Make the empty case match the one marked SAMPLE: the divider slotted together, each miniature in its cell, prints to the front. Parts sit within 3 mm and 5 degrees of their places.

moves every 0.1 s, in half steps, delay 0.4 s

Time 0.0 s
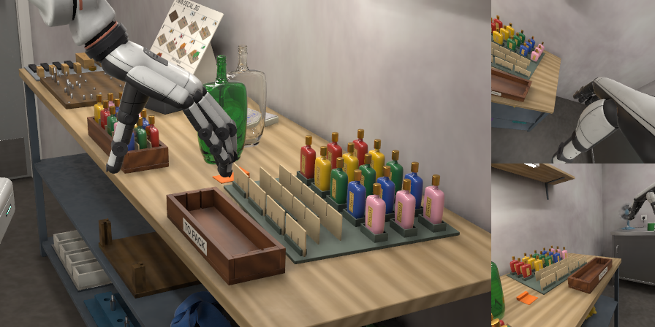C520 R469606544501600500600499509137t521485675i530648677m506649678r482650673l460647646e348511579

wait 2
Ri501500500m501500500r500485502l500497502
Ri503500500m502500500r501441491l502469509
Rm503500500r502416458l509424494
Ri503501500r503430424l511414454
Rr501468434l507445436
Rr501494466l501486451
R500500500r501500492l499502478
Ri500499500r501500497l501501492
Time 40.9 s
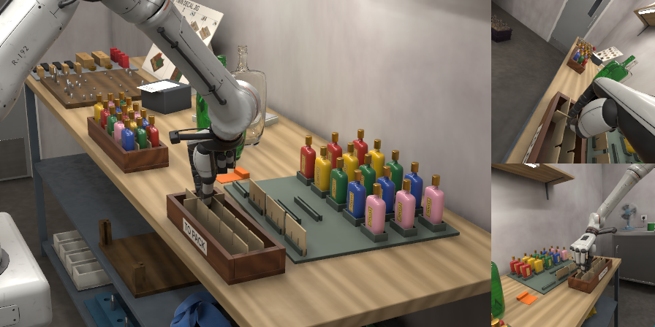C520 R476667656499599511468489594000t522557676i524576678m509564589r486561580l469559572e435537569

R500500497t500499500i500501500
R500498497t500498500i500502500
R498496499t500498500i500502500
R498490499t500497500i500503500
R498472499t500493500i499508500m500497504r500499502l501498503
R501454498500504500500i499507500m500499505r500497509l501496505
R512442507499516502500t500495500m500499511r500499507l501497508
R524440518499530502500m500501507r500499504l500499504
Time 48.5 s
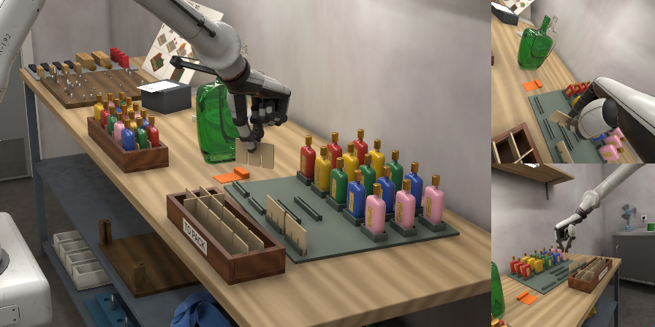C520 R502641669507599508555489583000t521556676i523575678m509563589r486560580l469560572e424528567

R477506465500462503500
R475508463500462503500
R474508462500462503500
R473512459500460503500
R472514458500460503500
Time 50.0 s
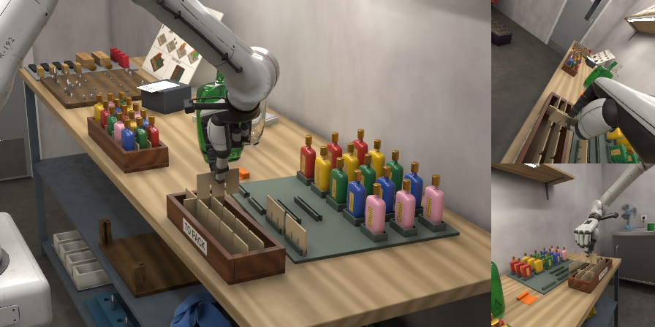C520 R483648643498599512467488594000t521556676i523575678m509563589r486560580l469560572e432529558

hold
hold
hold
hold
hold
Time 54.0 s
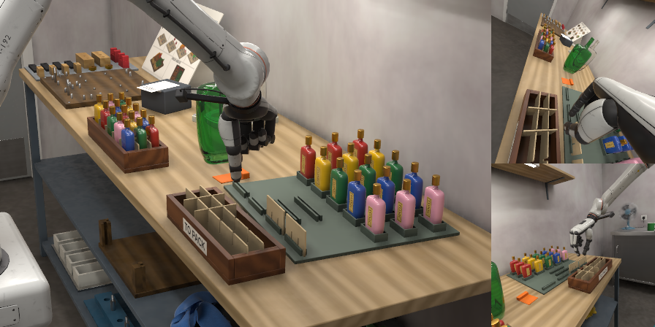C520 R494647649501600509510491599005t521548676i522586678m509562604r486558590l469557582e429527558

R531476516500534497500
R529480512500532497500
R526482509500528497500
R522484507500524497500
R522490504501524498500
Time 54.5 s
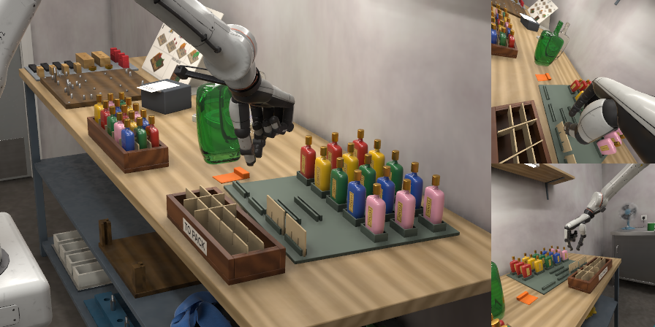C520 R503641654504600508544491589005t521548676i522586678m509562605r486557593l470556584e425525559

R523498500501524498500
R522504497500522497500
R521508496500522497500
R513514493500522497500
R507520488500520497500
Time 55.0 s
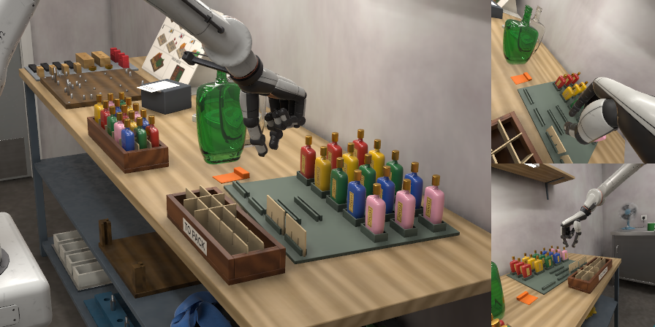C520 R510637656506600508566491575005t521548676i522586678m509562605r486557593l470556584e423525561

R503522487498518499500
R501526486498520499500
R501530486498522499500
R498534486500524500500
R497538488501526498500
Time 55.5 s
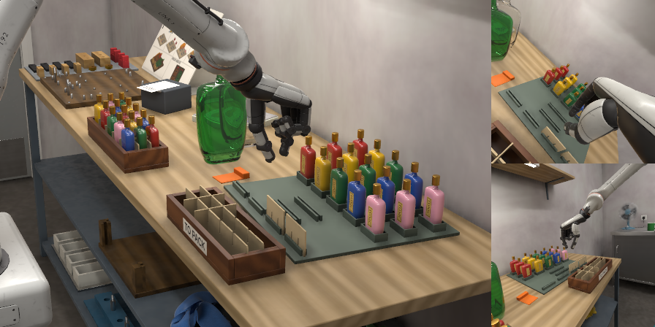C520 R514641655508599506579490560005t521548676i522586678m509562605r486557593l470556584e424527564

R495548486500530497500
R497550488500528497500
R497540490500520500500
R498528493500512500500
R499512494
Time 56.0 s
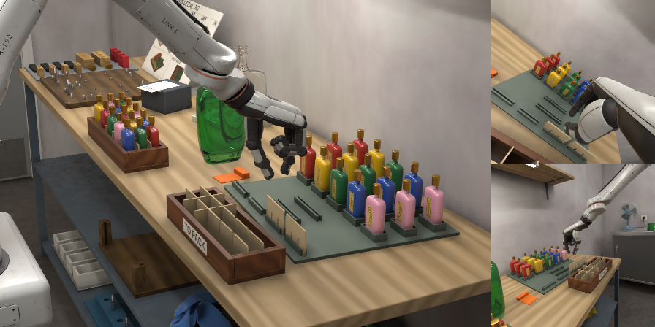C520 R514651652509599505590490542005t521548676i522586678m509562605r486557593l470556584e424529567

R498504496498502499500
R500500497
hold
hold
hold
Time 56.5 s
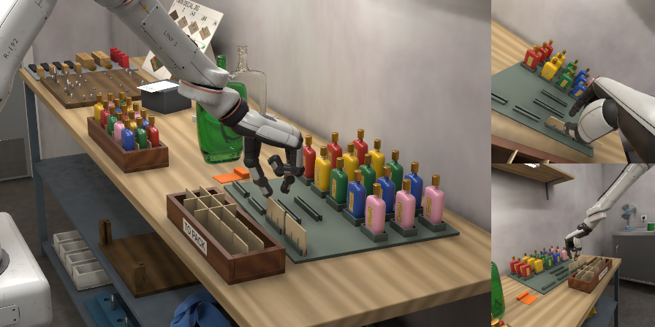C520 R514659650510599504595489529005t521548676i522586678m509562605r486557593l470556584e426533572

hold
R498516496t500502500i500497500
R500532497t500503500i500496500
R500538497i500496500
R500528497t500503500i500496500
R500518497i501496500
R498508499t500503500i501495500
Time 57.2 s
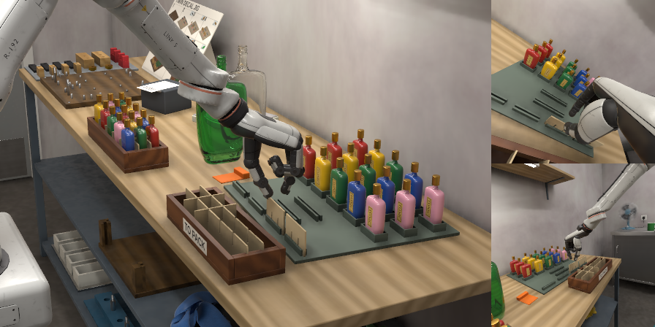C520 R514659651510599503595489529005t521548676i522586678m509562605r486557593l470556584e426534573

R498500499i501495500
Rt500503500i500495500
R500498497t500503501
Rt500499500i500499499
Rt500503499i501495498m500500499r500500499
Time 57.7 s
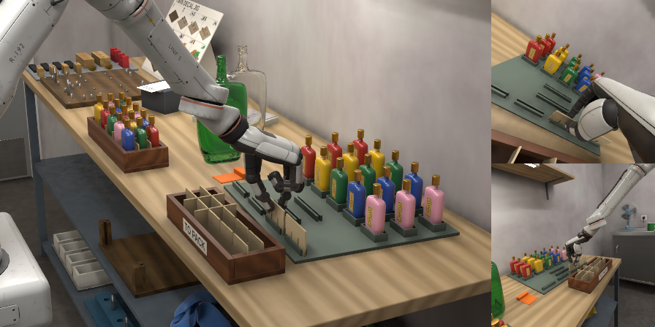C520 R514668650510599503595489529000t521552676i523579678m509562605r486557593l470556584e429537576

Rt501507497i502491497m500500496r500500496l500500496
Rt501511496i502490496m500499495l501500496
Rm500500495r500500496l501501496
Ri501490497m500500495r500500496l501501496
Rm500500496r500501496
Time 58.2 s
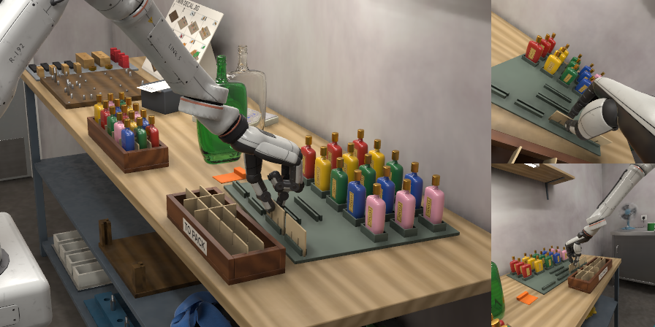C520 R514668651510599503595489529000t521553677i523575678m509562605r486557593l470556584e429537576

Rm500500496r500501496l500501497
Rm500500496r500501496l500501497
hold
R500494497m500500496r500501496l500501497
R498476499502498501500
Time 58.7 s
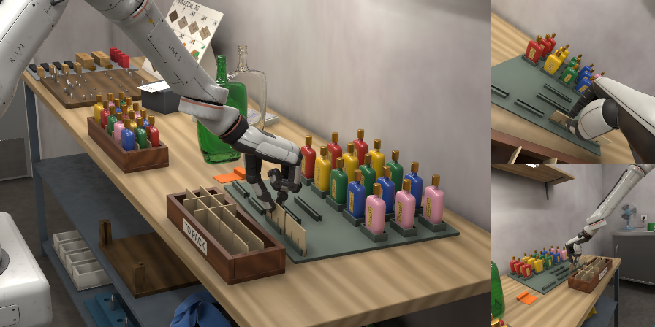C520 R514668651510599503595489529000t522554676i524574678m509562597r486557586l470557578e429537576

R500454500502494501500m500501497r500502497l500501498
R507432508500482500500
R512422517500472500500m500502498r499502499l500501499
R514434518500470500500
R511452516500474500500
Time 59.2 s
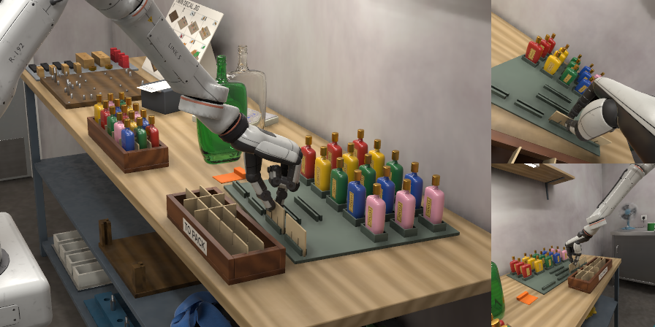C520 R514666651510599503595489529000t521554676i524573678m509562591r486559581l469558573e428536575

R507462513502476501500
R507464510502478501500
R507466508502480501500
R504472505500482500500
R502472507501480498500
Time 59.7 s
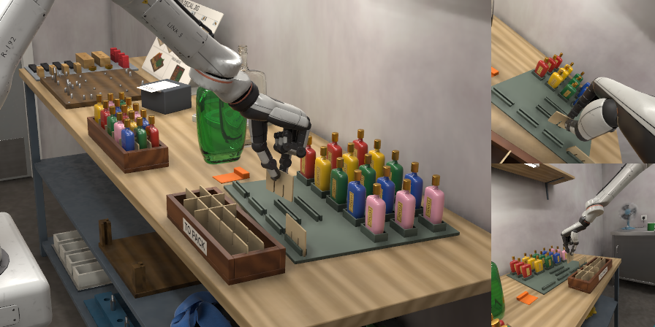C520 R516650655510599505586489549000t521554676i524573678m509564589r486561580l469560572e426531569

R498474503502480501500
R492476497502480501500
R489478492502480501500
R486480489502480501500
R483484487502480501500
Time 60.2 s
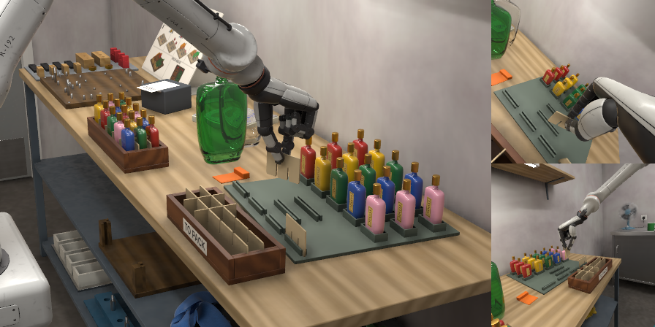C520 R518642658509599506575489565000t521554676i524573678m509564589r485561580l468560572e427530566

R479488479500478500500
R477494475499474502500
R473498472500470503500
R470502467500466503500
R466506462502462501500
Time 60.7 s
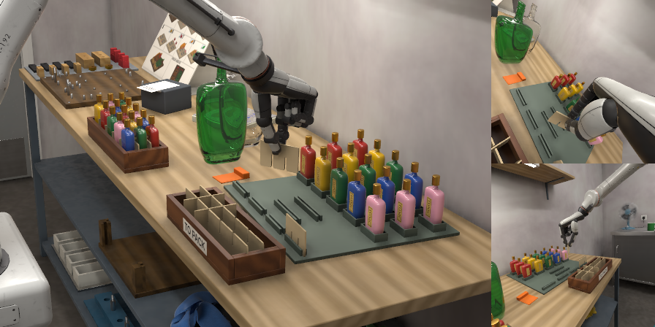C520 R515637657507599508562489578000t521554676i524573678m509564589r485561580l468560572e426527562

R466508462502460501500
R466510462500460503500
R468514460499460504500
R466516459499460504500
R464520458499460504500
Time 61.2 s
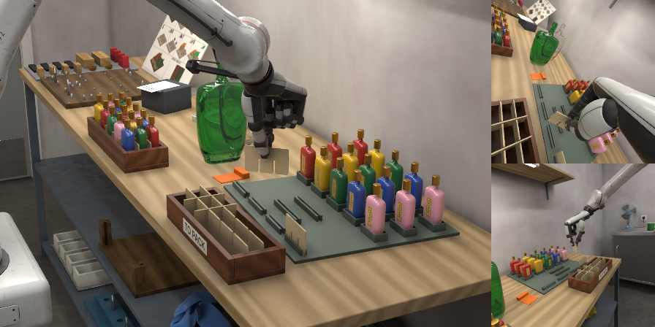C520 R508637649506599510537489592000t521554676i524573678m509564589r485561580l468560572e426524556

R463522459500460503500
R463524459499460504500
R463526456498462503500
R464530458498466503500
R469528464499472504500
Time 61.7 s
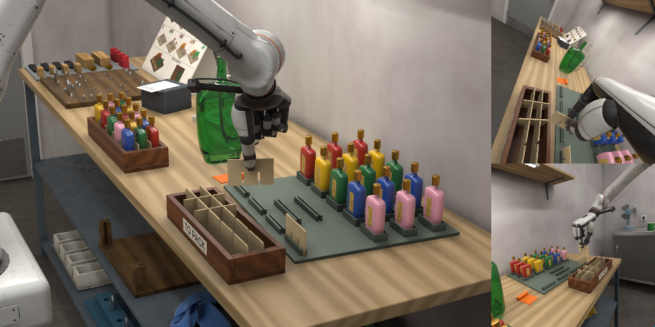C520 R500640641503599511505488599000t521554676i524573678m509564589r485561580l468560572e429525553

R479522474499480504500
R487516485498488503500
hold
R496502495
R498500496499498502500
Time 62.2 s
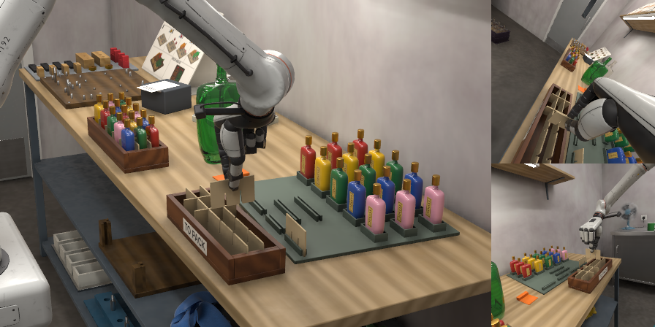C520 R490647630499599512470488595000t521554676i524573678m509564589r485561580l468560572e433527552

hold
hold
hold
hold
hold
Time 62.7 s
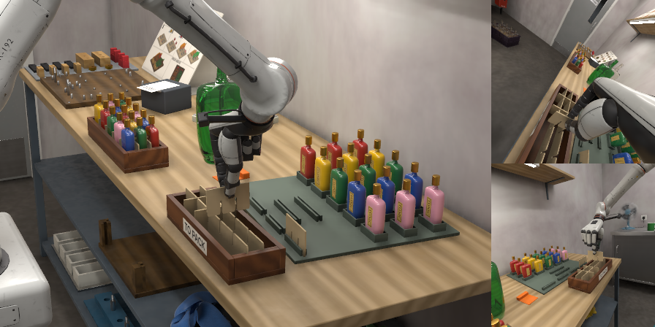C520 R489649628497599511464489593000t521554676i524573678m509564589r485561580l468560572e435528552

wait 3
R498506499502504501500
R498516499503508502500
R498524499503506502500
R498528499
R498528499
R498526499
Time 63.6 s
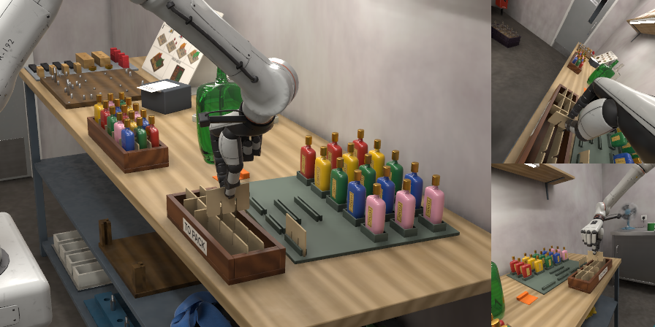C520 R489650628496599511465488593000t521554676i524573678m509564589r485561580l468560572e435529552

R500528497
R500528497
R498528499
R498526499
R498522499
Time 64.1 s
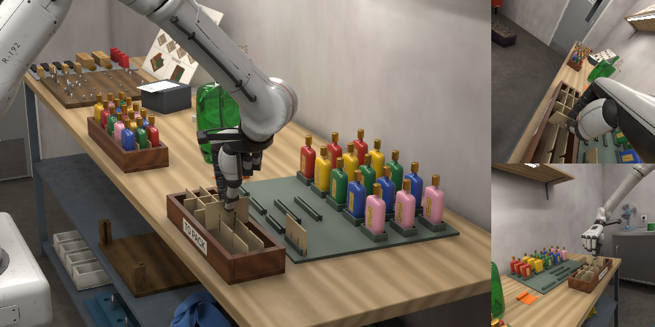C520 R488658628495599512468487594000t521554676i524573678m509564589r485561580l468560572e438532554

R500518497
R498508499
Rt502511497i501491497
hold
hold
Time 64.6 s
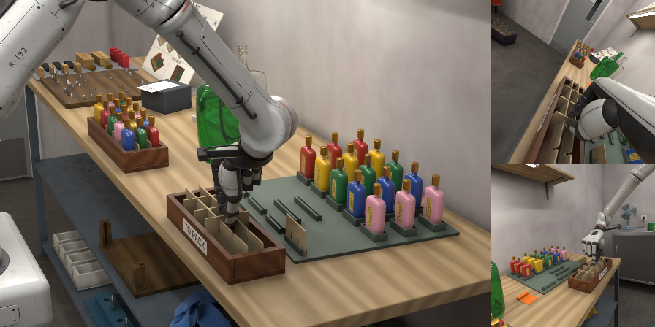C520 R489666628495599512468487594000t521554676i524573678m509564589r485561580l468560572e442535556

hold
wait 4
R498500499t501506498i501496498
Rt500501500i500500501
Rt500499500i500501500
R498496499t500498500i500501500
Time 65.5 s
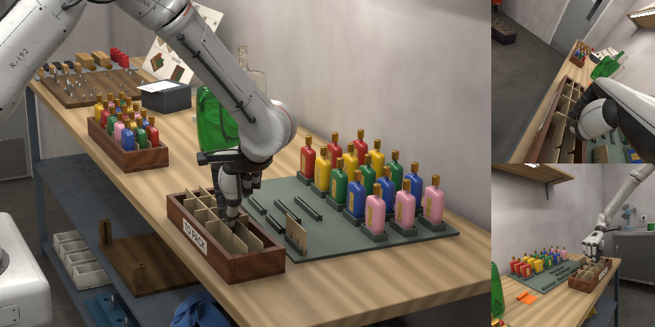C520 R489667628495599513468487594000t522554676i524573678m509564589r485561580l468560572e442536556

R498494499t500498500i499502500
R498490499t500497500i499503500
R498474499t500493500i498511500m500499506r500499502l501497503
R500456500500504500500i499510500r500497509l500498504
R506440502500518500500t500497500m500498511r500499507l501497508
R510434503500530500500t500501500m499500506r500499504l501500505
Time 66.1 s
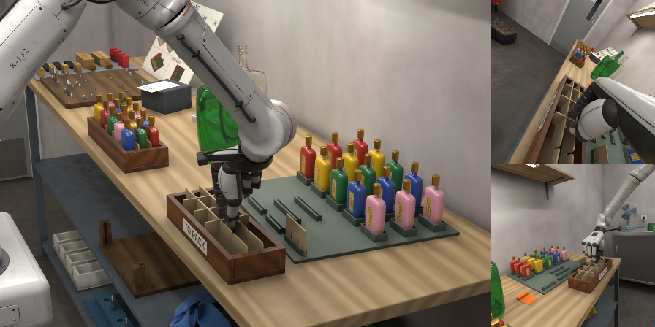C520 R488667628495599513468487594000t521551676i523575678m509564589r485561580l468560572e442535556

R518436506500536500500m499502505r500500503l501500503
R524442511498538499500m500500503l501500502
R530450513498538499500m500500503r500500503l500500502
R532454514498538499500r500500503l500500502
R536456515500538497500m500500503r500500503l500500502
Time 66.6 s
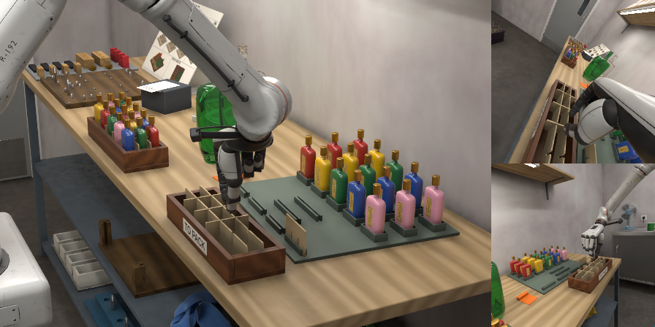C520 R490655629497599513480486597007t521545676i522586678m509562599r486559587l469556579e435528552

R537460514500538497500
R537466514500538497500m500499502r500499502l501499502
R541466516500538497500
R543470513500538497500
R545472514500538497500
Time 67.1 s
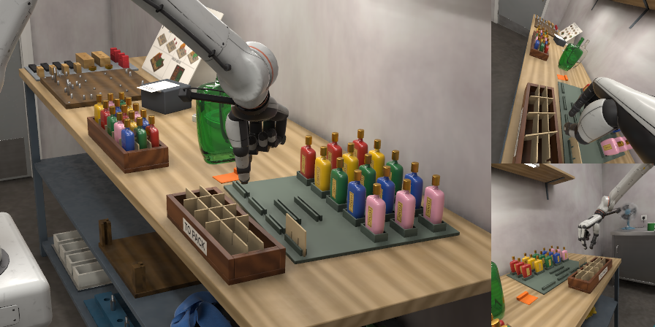C520 R499641633501599512516488598007t521547676i522586678m509563603r486558591l469557582e426522549

R543478513500536497500
R544482511500534497500
R541488506498530499500
R539496502498528499500
R537502501498526496500
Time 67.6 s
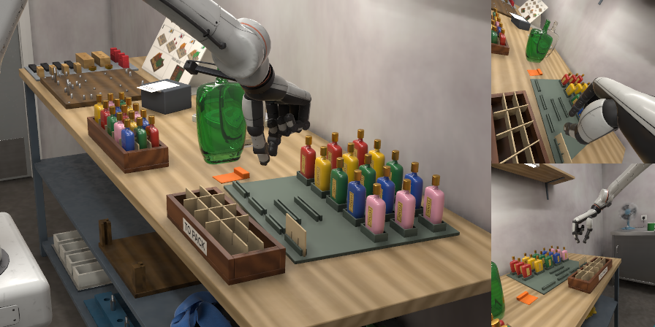C520 R510634637505599511549488586006t521547676i522586678m509562605r486557593l470556584e422520550

R531508496498524496500
R520518490500522497500
R514526485498520499500
R513528483498520499500
R509526482498518499500
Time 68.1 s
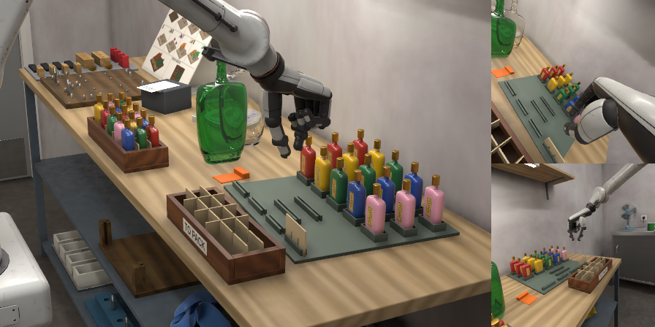C520 R522632639507599508572489569006t521547676i522586678m509562605r486557593l470556584e424522553

R502530481498516499500
R497530480498516499500
R496530479498516499500
R496530479498518499500
R493540480498518499500
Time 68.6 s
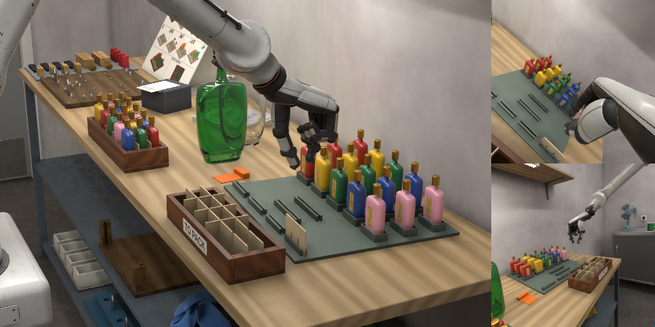C520 R526638636508599507584489554006t521547676i522586678m509562605r486557593l470556584e425524556

R491546478498518499500
R488550476500518500500
R490544480500516500500
R491538486500510500500
R493528490498506499500
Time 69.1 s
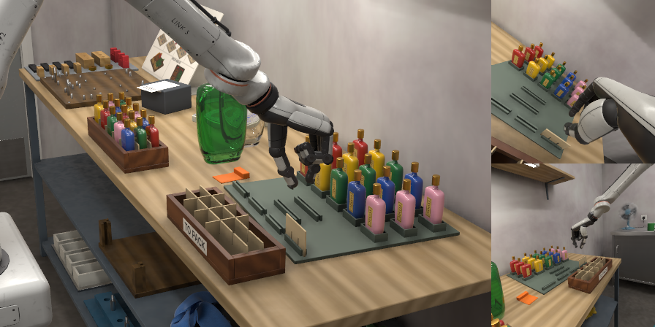C520 R525646631509599505590489541006t521547676i522586678m509562605r486557593l470556584e426525558

R496516495
hold
R498500496
hold
R500498497
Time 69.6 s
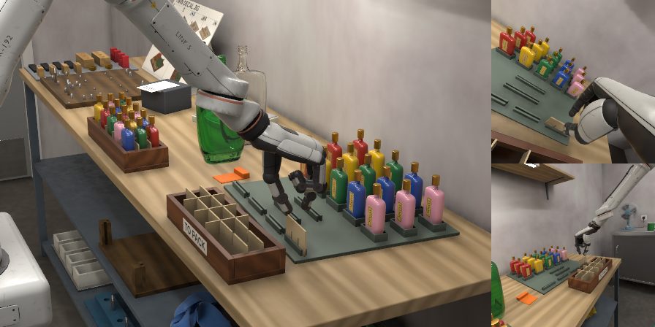C520 R523659627510599503595490529006t521547676i522586678m509562605r486557593l470556584e429528561

hold
hold
R500500497i500499500
R500516497t500504500i500495500
R500530497i500495500
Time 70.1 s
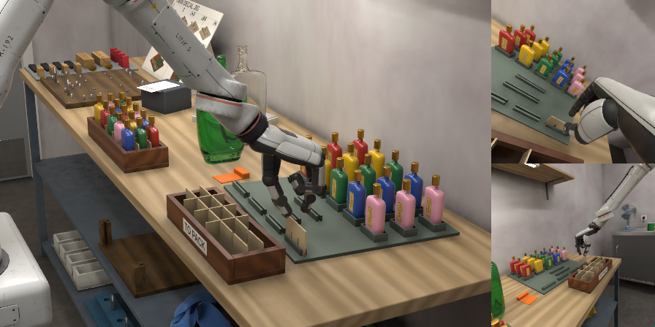C520 R523659626510599503595489529006t521547676i522586678m509562605r486557593l470556584e429528561

R500534497t500504500i500494500
R500526500t500504500i501494500
R498518499t500504500i501494500
R498508499t500504500i501494500
Rt500504500
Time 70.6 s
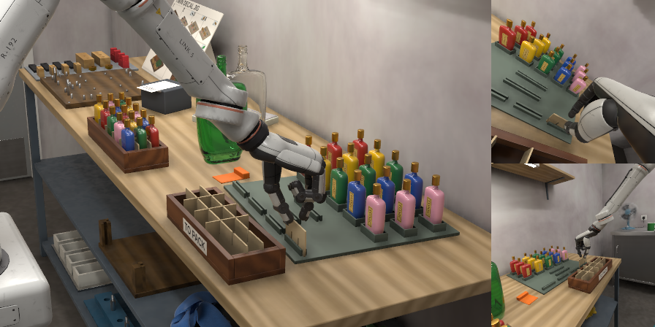C520 R523664626510599503595490529000t521550676i523581678m509562605r486557593l470556584e431530563

Rt500501500i500497499
Rt501505498i501493497m500500498r500500498l501500499
Rt501509497i502489496m500499495r500500496l501501496
Rt501511496i502489496r500500496
Rm500500495r500500496l501501496
